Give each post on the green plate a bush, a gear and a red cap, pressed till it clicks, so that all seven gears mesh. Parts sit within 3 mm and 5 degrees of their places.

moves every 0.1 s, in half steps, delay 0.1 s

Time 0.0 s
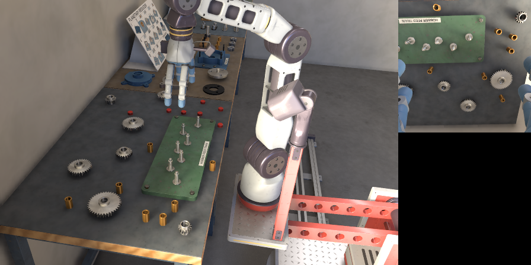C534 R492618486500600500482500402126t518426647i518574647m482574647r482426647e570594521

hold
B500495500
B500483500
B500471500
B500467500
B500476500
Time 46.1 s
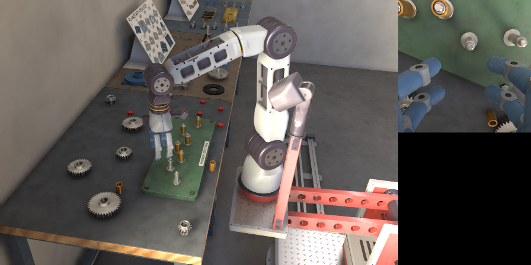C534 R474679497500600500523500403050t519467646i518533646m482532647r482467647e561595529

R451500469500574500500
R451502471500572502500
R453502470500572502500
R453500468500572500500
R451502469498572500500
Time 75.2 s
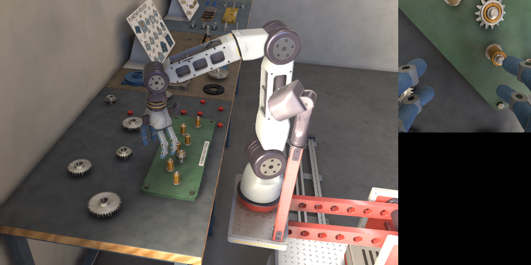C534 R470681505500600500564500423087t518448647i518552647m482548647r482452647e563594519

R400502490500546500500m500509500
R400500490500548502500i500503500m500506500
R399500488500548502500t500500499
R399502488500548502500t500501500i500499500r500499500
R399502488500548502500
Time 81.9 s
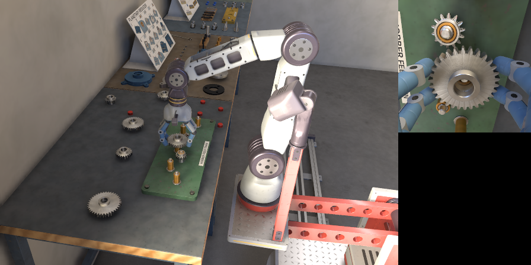C534 R488688524500600500400500506063t518460646i518539646m482539646r482460646e577595519

hold
R500510500
R500520500
R502524500
R500518500
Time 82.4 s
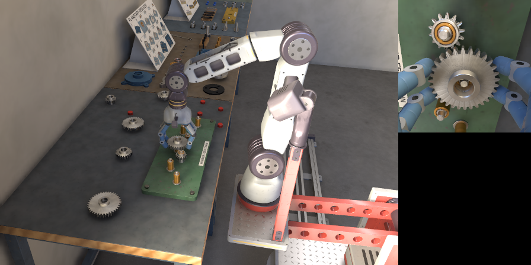C534 R488690524500600500400500506063t518460646i518539646m482539646r482460646e576595519

R500512500
R500508500
hold
hold
hold
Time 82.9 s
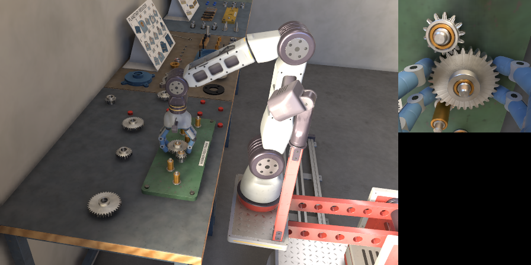C534 R488694524500600500400500506063t518460646i518539646m482539646r482460646e575595519

R500500500500498500500t500515498i500477496m500476496r500524496
Rt500501500i500499500m500499500r500501500
Rt500499500i500501500m500501500r500499500
hold
Rt500499500
R500498500i500501500m500501500r500499500
Rt500496500i500504500m500504500r500496500
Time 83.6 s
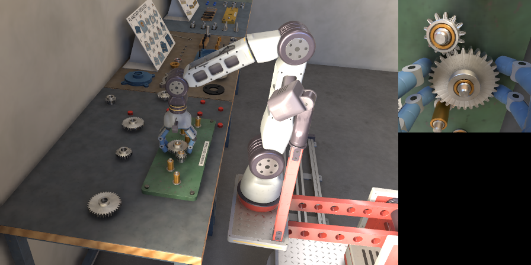C534 R488694524500600500400500505068t519457646i518541647m482541647r482457647e575595519

R500492500t500494500i500507500m500507500r500494500
R500474500
R497456505500502500500t500498500i500503500m500503500r500498500
R481446525500504500500
R463448548500506500500t500501500
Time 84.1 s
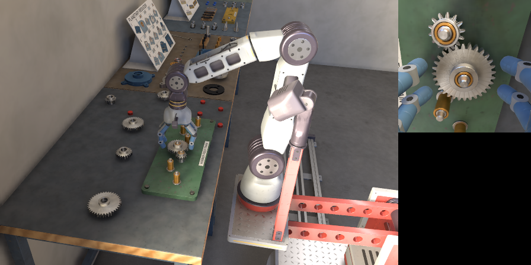C534 R488689524500600500400500506080t519451647i518548647m482548647r482452647e577595519

R447468568500508500500
R439488580502508500500
R435498584502510500500
R435500584500510500500
R435502584500512500500
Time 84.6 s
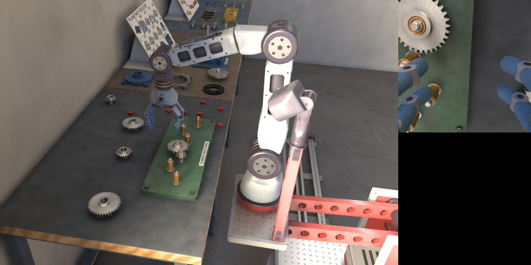C534 R474681542500600500401500513079t519452647i518548647m482548647r482452647e563595521

R435502584502512500500
R435500584502512500500
R435500582502512502500
R435502582502512502500
R435502584500512500500
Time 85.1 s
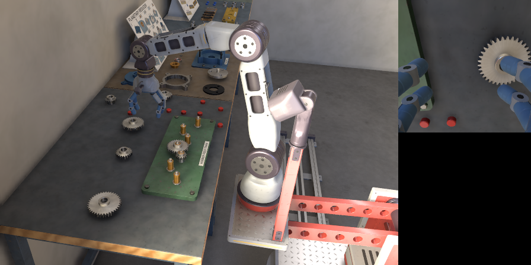C534 R456681565500600500403500524079t519452647i518548647m482548647r482452647e541598530

R433502584500514500500
R435500584502514502500
R435500584502512502500
R435500582500512502500
R435502582500512500500
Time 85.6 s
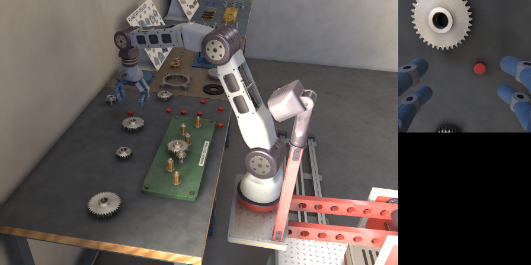C534 R439681588500600500407500536079t519452647i518548647m482548647r482452647e521608544

R435502584502510500500
R433508584502510500500
R435512582500510502500
R442524573500508502500
R452532562500506502500
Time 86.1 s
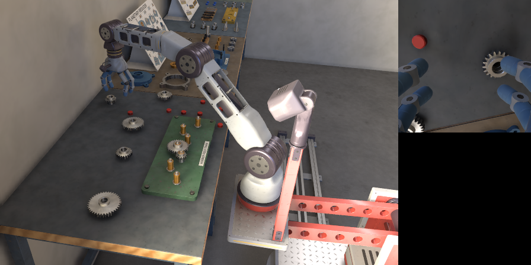C534 R421682611500600500411501545079t519452647i518548647m482548647r482452647e500630561

R467536539502504500500
R483532523502504500500
R493516509
hold
hold
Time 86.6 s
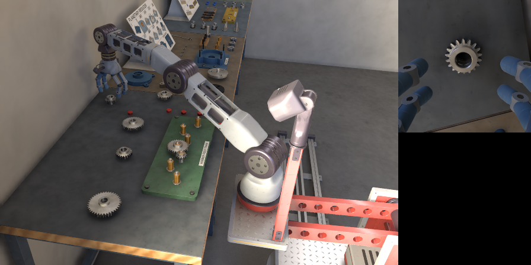C534 R413690621500600500413500549079t519452647i518548647m482548647r482452647e490648570

hold
R500520498t500503500i500497500m500496500r500504500
R502538498t500506500i500493500m500493500r500507500
R502538500500502500500t500509500i500490500m500490500r500510500
R502526500t500510500i500489500m500489500r500511500
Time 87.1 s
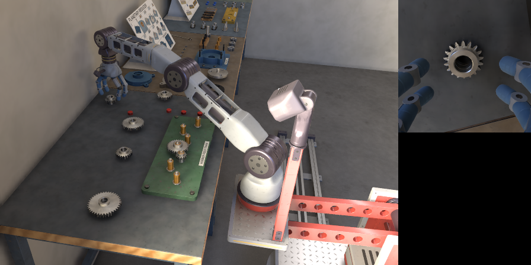C534 R414694620500600500413500549074t519455647i518545647m482545647r482455647e491646569

R500516500t500511500i500488500m500488500r500512500
R500506500t500511500i500488500m500488500r500512500
Rt500511500i500488500m500488500r500512500
Rt500511500i500488500m500488500r500512500
Rt500499500i500500499m500488500r500512500
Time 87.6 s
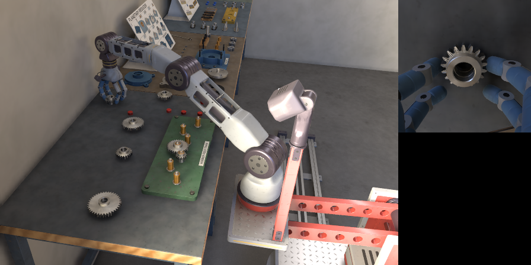C534 R414698621500600500413500550044t519470647i518530647m482528647r482472647e492644569

Rm500488500r500512500
Rt500504499i500495499m500498500r500503500
Rt500517496i500479495m500487494r500513494
Rt500528490i500464487m500475485r500525485
Rt500534486i500455479m500466479r500533479
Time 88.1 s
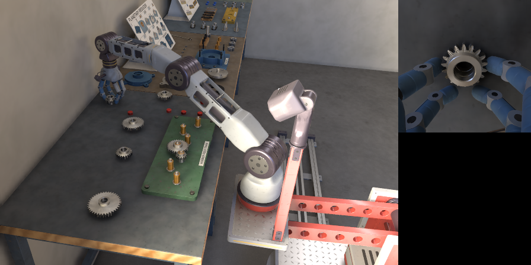C534 R414698621500600500413500550043t519471647i518530647m482515646r482485646e492644569

Ri500455478m500477485r500523485
Rt500531486m500478487r500521487
Rt500525491i500463485m500486493r500515493
Rt500518494i500472491m500494498r500506498
R502496500t500514496i500477493m500498500r500502500
R505476495i500476493
R513452490500502500500
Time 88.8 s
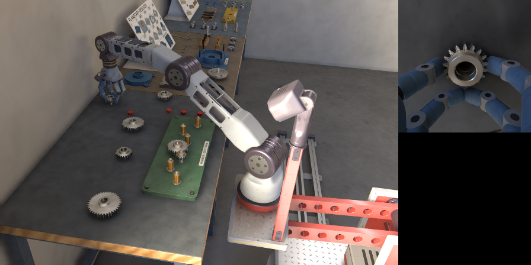C534 R414698620500600500413500550041t519472647i518530647m482506642r482494642e492644569

R532436471500506500500
R556438453498510500500t500518495i500474492m500494497r500506497
R572446441500510500500t500521493i500470489m500491495r500510495
R578462436500512500500t500524492i500466487m500487493r500513493
R581472432500512500500t500526490i500462485m500484491r500516491
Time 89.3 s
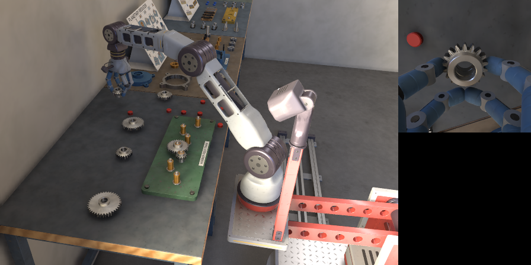C534 R427683610500600500417500555041t519472647i518529647m482506641r482494641e504626560

R583480431498512500500t500529488i500459481m500481488r500519488
R583488429498514500500t500531486i500455478m500478486r500522486
R581494430500514498500
R583496429500514498500
R583498431498516500500
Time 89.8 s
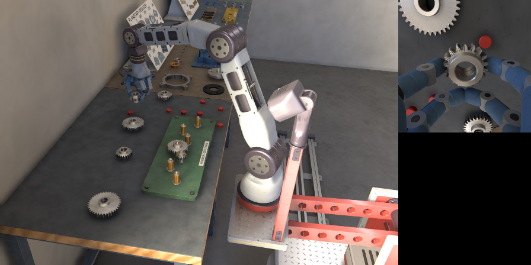C534 R449680591500600501424499565040t519474646i518529647m482505641r482495641e527605544

R583498431498516500500
R583498431500514498500
R583496431500514498500
R583498431498514498500
R583498429498514500500
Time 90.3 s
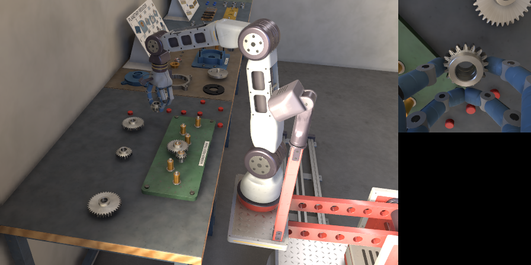C534 R472680572500600500435499576040t519474646i518529647m482505641r482495641e550596529

R583498429500512500500
R583498431500512498500
R581498432498512498500
R574498437498510500500
R567498444500508500500
